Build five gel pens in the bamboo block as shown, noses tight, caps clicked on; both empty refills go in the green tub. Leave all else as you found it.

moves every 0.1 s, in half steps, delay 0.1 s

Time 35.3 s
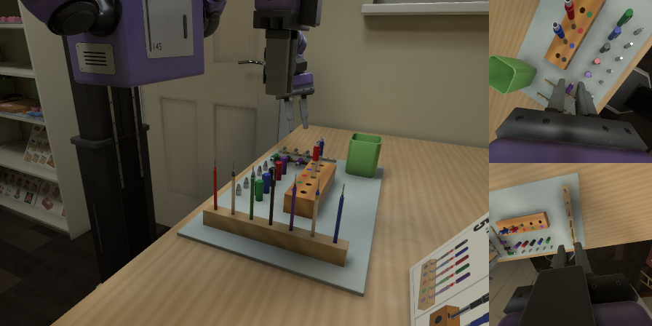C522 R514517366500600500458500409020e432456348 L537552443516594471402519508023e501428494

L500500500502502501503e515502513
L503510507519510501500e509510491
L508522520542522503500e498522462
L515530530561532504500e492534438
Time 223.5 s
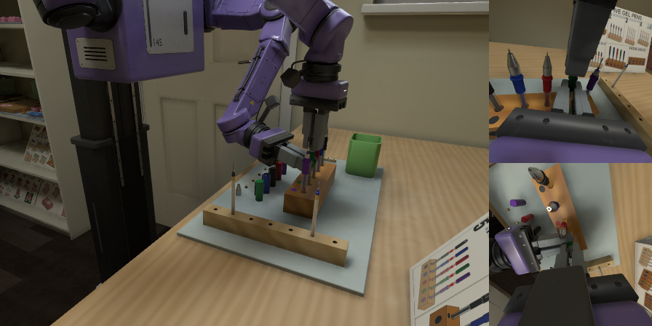C522 R536549401500600500574500433011e468457367 L537559399573520435434500425012e524484482

R497500500499636502500e507464535
R499500502500636503500
R499500502502636501500
R497500500502636501500e509464546
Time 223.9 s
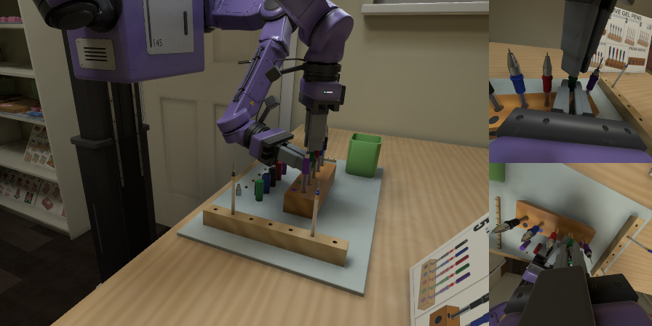C522 R536549400500600500500500400011e470451373 L537559399573520435434500425012e524484482

R496500502500636500500
R498500503499636502500e508468550
R498500503499636502500
R498500503500636503500
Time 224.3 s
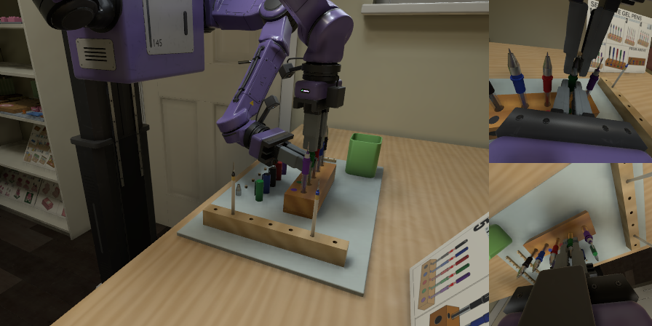C522 R536549400501600500426500433011e471444382 L537559399573520435434500425012e524484482

R498500503502636501500
R498500503500632500500e507480556
R498500503500614500500
R499500502500590500510
